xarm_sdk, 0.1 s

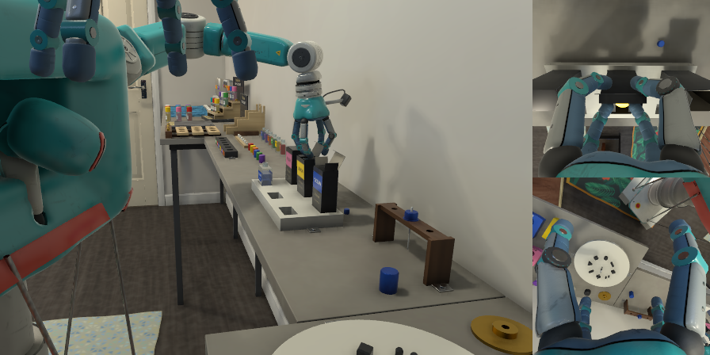R 295 -141 324, 0 0 -100, 0 100 0, 126, tips 0 -73 123, 72 0 123, 0 72 123, -72 0 123. L 392 564 133, 13 4 -99, 91 -40 10, 34, tips 0 24 123, 24 0 123, 0 -23 123, -23 0 123. Base. Camera 424 -423 321, -14 96 -25, 99 15 1
right.set_servo_cartesian([294.6, -140.5, 323.9, 180.0, -0.2, -180.0])
right.set_gripper_position(850)
right.move_thumb(0.0, -72.6, 123.2)
right.move_index(72.4, 0.0, 123.3)
right.move_middle(0.0, 72.4, 123.3)
right.move_ring(-72.4, 0.0, 123.3)
left.set_servo_cartesian([392.0, 563.9, 132.9, 174.1, -5.3, 67.0])
left.set_gripper_position(226)
left.move_thumb(0.0, 23.8, 123.1)
left.move_index(23.8, 0.0, 123.3)
left.move_middle(0.0, -23.1, 122.9)
left.move_ring(-23.4, 0.0, 122.8)
base.move(0.0, 0.0, 0.0)

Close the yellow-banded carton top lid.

right.set_servo_cartesian([294.4, -140.4, 324.0, 179.9, -0.1, -180.0])
left.set_servo_cartesian([379.8, 559.4, 132.7, 171.3, -7.9, 67.3])
left.set_gripper_position(232)
left.move_thumb(0.0, 23.9, 123.1)
left.move_index(23.3, 0.0, 122.7)
left.move_middle(0.0, -24.1, 122.6)
left.move_ring(-24.2, 0.0, 123.1)
